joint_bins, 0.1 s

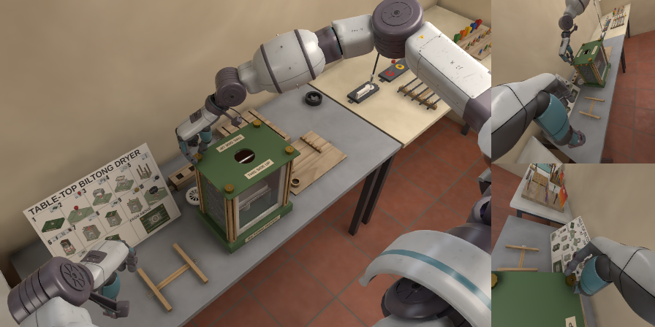R joints 108 16 -118 79 108 -31 -5, 761 122 300, -1 -1 -100, 50 87 -1, 0, tips 6 45 152, 39 69 154, 9 56 87. L joints 55 105 -50 114 122 -54 -41, 458 520 439, 0 0 -100, -70 71 0, 77, tips 21 -9 154, 30 -106 155, 6 -107 154. Torso joints 563. Base. Camera 11 572 1241, 50 -43 -75, -65 -76 0

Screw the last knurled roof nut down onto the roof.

128 128 128 128 128 128 128 0 128 128 128 127 129 128 128 128 128 128 128 128 128 128 128 128 164 128 128 128 128 128 128 128 128 128 128 128 128 128
